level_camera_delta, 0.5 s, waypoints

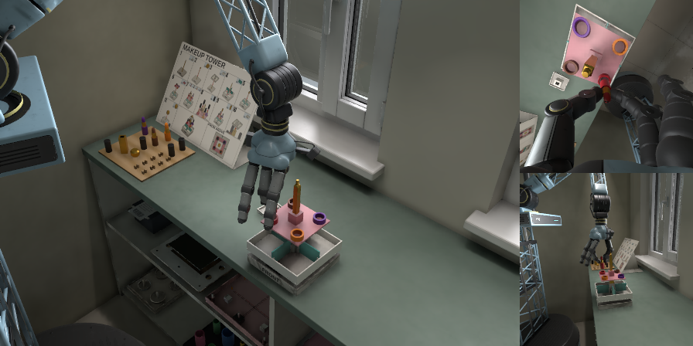R 29 786 978, -2 100 -4, -40 -5 -92, 9, tips 0 -17 175, 30 94 176, 0 15 177, -30 99 175. Base. Camera 1009, 0 59 80, 100 0 0

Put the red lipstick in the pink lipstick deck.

R498526501496500500491t500510495i500500500m500483493r500500500 B500500500
